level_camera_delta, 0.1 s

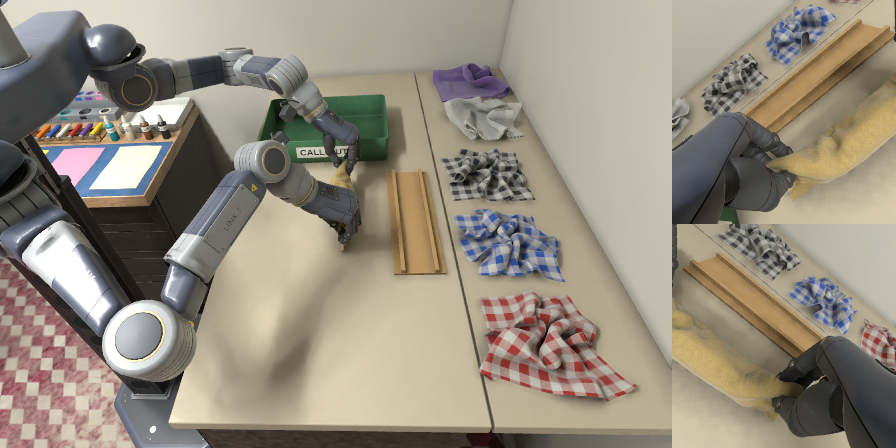R -35 581 590, -1 99 12, 99 0 13, 0, tips 17 47 121, 23 58 127, 4 53 124, -12 48 122, -27 50 110. L -25 583 783, -2 99 -11, -98 0 21, 0, tips 17 -49 121, 24 -61 127, 3 -48 122, -12 -47 122, -28 -50 109. Base. Camera 641, -5 70 72, 100 7 0

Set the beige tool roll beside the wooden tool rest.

R509506500500500500500t503527484i497475489m501490496r500500500l500500500 L509505500501500500500t504474484i495528488m501505497r500500500l500499500
